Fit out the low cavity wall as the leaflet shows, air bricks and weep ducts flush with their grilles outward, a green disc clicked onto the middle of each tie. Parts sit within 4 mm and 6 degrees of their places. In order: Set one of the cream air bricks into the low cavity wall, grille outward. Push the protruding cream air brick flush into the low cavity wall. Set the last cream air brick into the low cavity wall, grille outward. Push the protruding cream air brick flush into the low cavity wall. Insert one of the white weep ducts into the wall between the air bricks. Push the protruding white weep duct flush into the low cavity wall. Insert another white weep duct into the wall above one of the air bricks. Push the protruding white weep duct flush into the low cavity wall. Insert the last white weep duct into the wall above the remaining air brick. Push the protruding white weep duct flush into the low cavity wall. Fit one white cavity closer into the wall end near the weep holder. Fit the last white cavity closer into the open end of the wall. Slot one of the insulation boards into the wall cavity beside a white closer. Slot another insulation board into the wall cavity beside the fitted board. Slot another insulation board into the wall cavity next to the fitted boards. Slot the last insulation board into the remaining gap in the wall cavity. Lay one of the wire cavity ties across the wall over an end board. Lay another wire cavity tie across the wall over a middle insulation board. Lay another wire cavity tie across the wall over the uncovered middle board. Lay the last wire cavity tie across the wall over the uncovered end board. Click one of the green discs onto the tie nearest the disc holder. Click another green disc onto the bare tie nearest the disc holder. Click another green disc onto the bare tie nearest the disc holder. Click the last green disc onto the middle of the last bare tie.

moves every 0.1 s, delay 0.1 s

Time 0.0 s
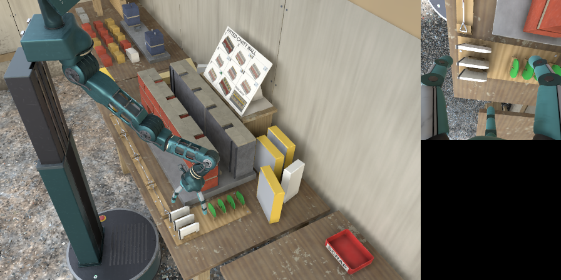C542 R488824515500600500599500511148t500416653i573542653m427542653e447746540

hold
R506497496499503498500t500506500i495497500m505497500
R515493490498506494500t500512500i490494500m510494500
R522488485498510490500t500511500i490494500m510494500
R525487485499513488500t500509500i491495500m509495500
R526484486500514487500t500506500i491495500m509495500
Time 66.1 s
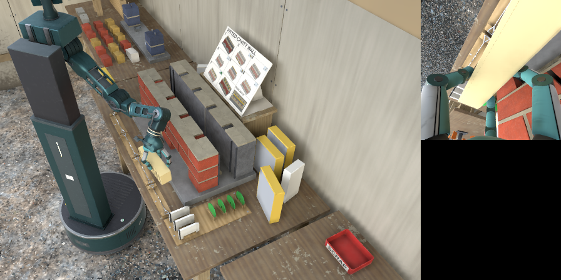C542 R447819563515598489582494557073t500456653i539522653m461522652e399770617

hold
hold
hold
hold
hold
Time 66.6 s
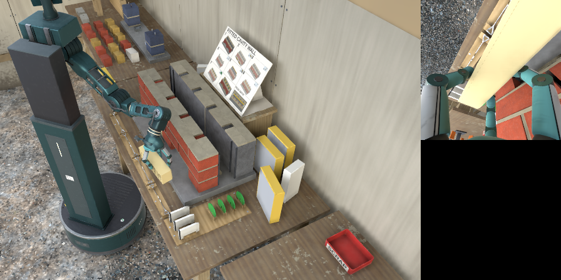C542 R447818564515598489582494557073t500456653i539522653m461522652e399770617

R504511499499498498500
R509522501498496496500
R514523515498497493500
R517517528498501491500
R512513536500507495500
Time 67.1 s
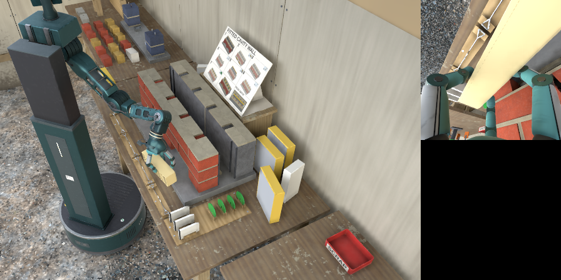C542 R453827569524596487579488560073t500456653i539522653m461522652e397776622

R503511534502512500500
R499512527503511502500
R499514519503507503500
R500509510502504502500
R500503504
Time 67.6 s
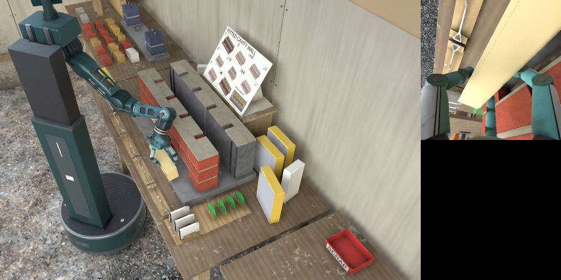C542 R453833581520597487587488547073t500456653i539522653m461522652e398779627

hold
R499499500
hold
hold
hold
hold
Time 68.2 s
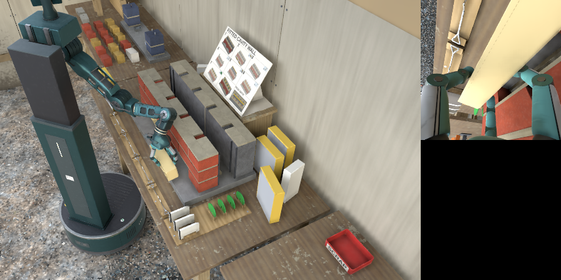C542 R453833582520597487588488546073t500456653i539522653m461522652e399778628

R500499500
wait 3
R502507503
R505515505501500501500
R505517505
R503513503
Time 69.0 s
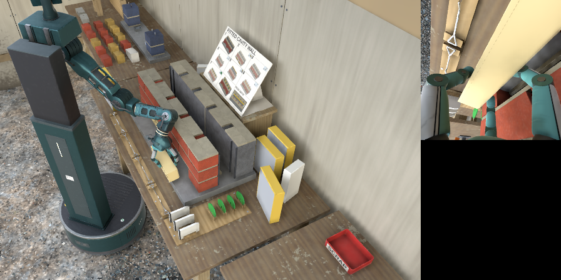C542 R455837583519597488588489546073t500456653i539522653m461522652e400777628

R501508502
hold
hold
hold
Rt500482500i513507500m487507500
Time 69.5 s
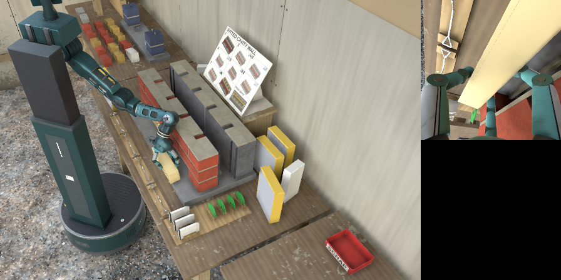C542 R455840583519597488588488546073t500456653i539522653m461522652e401776628

Rt500472498i520511499m480511499
Rt500469496i521512499m479512499
Rt500494499i505503499m495503499
Rt500511501i495497500m505497500
Rt500515502i491495500m509495501
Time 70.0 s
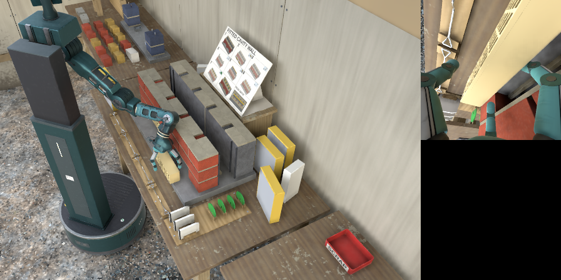C542 R455840583519597488588488546116t500431651i556532652m444532652e401776628

Rt500510501
hold
hold
hold
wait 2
R499491499
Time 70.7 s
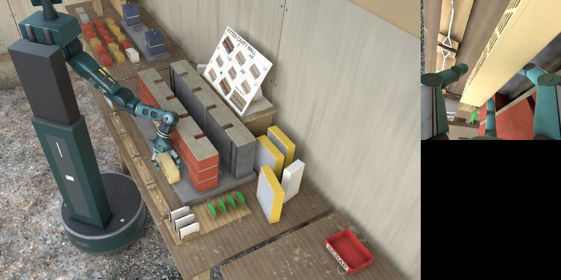C542 R455840583519597488588488546096t500444653i549528652m451528653e401776628

R498482499
R498478499
R496481499500500499500
R490490497504499497500
R482500496508499495500
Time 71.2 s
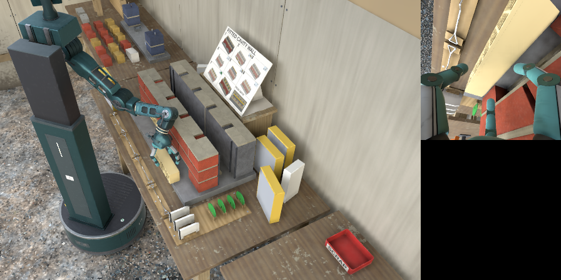C542 R454832583520597488588487546096t500444653i549528652m451528653e398779627

R475506493511498493500
R471508493513497492500
R469508492514497492500
R470507493513498492500
R474507494511498493500
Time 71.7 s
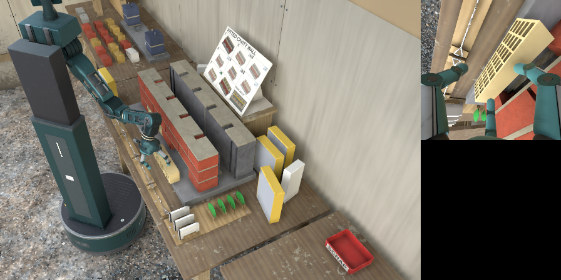C542 R441835580533594510583466545096t500444653i549528652m451528653e384788621

R480508496509498494500
R491516498506499496500
R500524501
R508519505
R513509507
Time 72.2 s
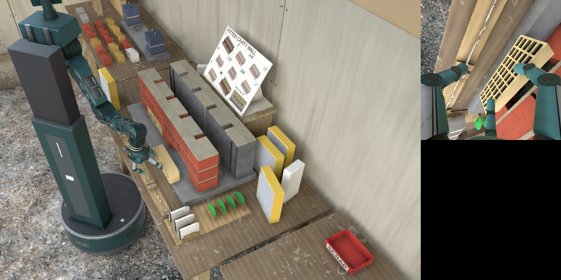C542 R435841579539589521579455542096t500444653i549528652m451528653e379790620

R515501507
R515500507
R514499507
R513500507
R509500505
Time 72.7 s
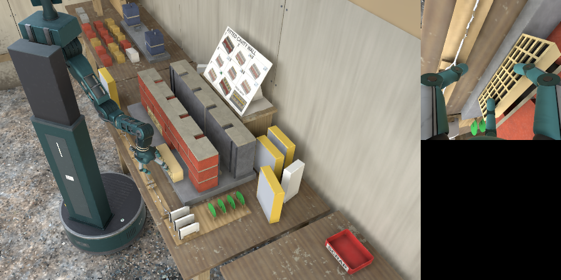C542 R442843583539590521579456542095t500444653i549528652m452528653e384788621

R504500502
hold
hold
R503500502
R507500504
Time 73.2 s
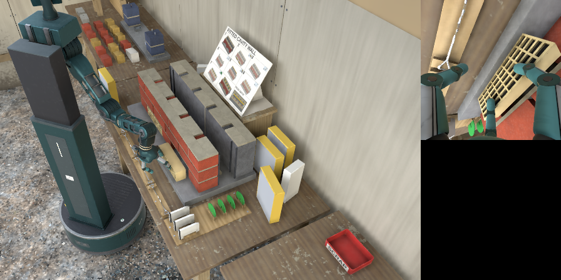C542 R444843584539590521579456542095t500444653i548528652m452528653e385787621

R511500505
R512500506
R512499506
R513499507
R516500508
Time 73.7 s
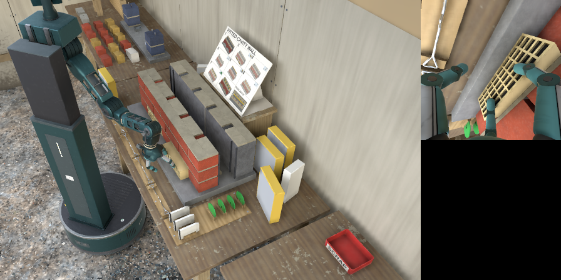C542 R450843587539590521579456542095t500444653i548528652m452528653e388785621

R518500509
R519500510
R517500509
R511500506
hold
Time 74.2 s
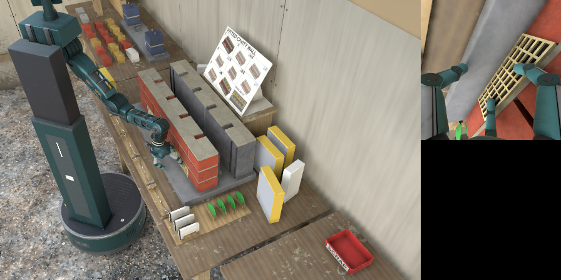C542 R459843591539590521579456542095t500444653i548528652m452528653e395780622

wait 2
Rm499501499
hold
Rm498501499
Rm499500500
Rm500500501
hold
Rm501499502
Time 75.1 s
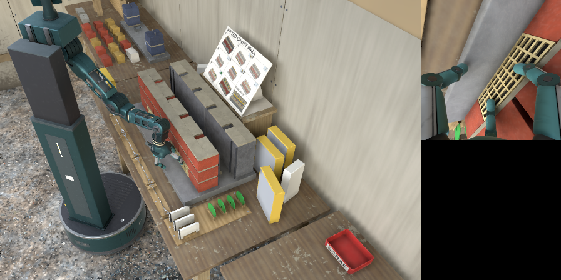C542 R459843591539590521579456542095t500444653i548528652m452528653e395779622

hold
R494498498t500505500i495497500m505497500
R483493492t500511500i490494500m509495499
R477486485501500501500t500512500i489494500m509495499
R479479479502500503500t500512500i490494500m510494499
R487475476503499504500t500512500i490494500m511494500
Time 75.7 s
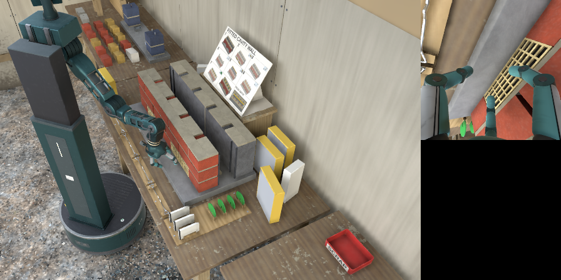C542 R452840587538590521580456541073t500455653i539522652m461523653e391783622

R494476477503499504500t500512500i490494500m510494500
R499482483502500503500t500513500i490494500m510494500
R500491492t500506500i491495500m505497500
Rt500505500i496498500m505497500
Rt500503499i498499499m503498499
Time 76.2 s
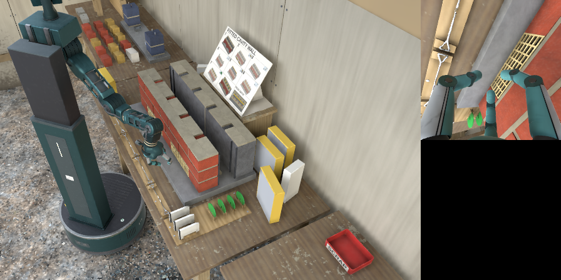C542 R450831579534591525582459540042t500472653i525514653m474515653e394774614

Rt500510497i491495496m511494496
Rt500502499i498499499m502499499 B498500500
Rt500505499i493496498m507496498 B493500503
Rt500495501i503502502m497502502 B486500506
Rt500496501 B479500508
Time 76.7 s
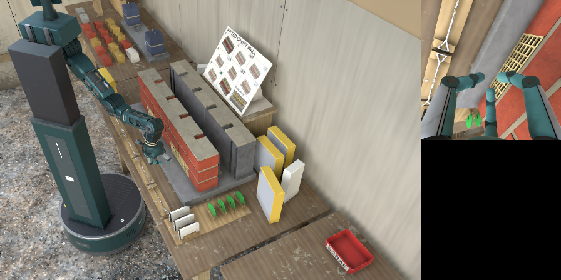C542 R450831580533591525581459542026t500479651i519511650m482511650e393774613

B471500508
B464500510
R500500499 B457500513
B452500517
B447501521
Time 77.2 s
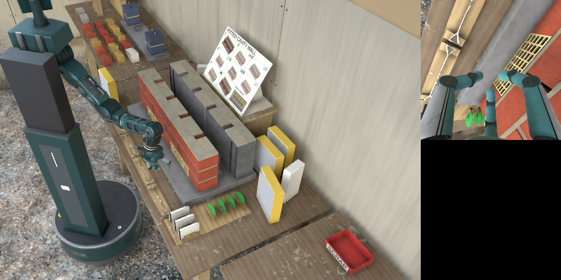C542 R449831570531591528577459548035t500474652i522513652m478513652e390774599

R500500500501499500500 B442501525
B437500530
B433500536
B430500538
B427499540
